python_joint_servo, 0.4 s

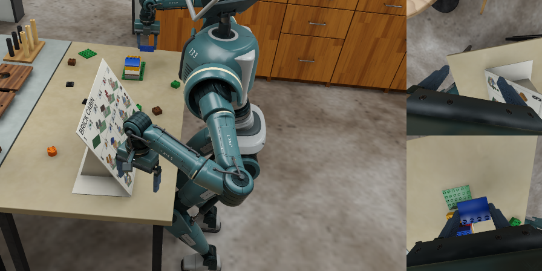R joints 115 93 -116 116 -92 90 110, 339 -439 876, 0 -1 -100, -100 -7 0, 63. L joints -48 68 60 134 86 -108 92, 249 419 899, -1 0 -100, 92 -40 -1, 110. Torso joints 317. Base. Camera 117 1258 1802, -4 -76 -64, -99 -3 10
right.servo_j([2.003, 1.622, -2.017, 2.029, -1.602, 1.568, 1.911])
right.gripper.move(0.063)
left.servo_j([-0.838, 1.190, 1.054, 2.337, 1.508, -1.880, 1.604])
left.gripper.move(0.110)
torso.move(0.317)
base.move(0.000, 0.000, 0.000)

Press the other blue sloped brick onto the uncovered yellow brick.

right.servo_j([1.930, 1.379, -2.017, 1.919, -1.544, 1.453, 2.040])
right.gripper.move(0.053)
left.servo_j([-0.838, 1.189, 1.055, 2.338, 1.508, -1.882, 1.605])
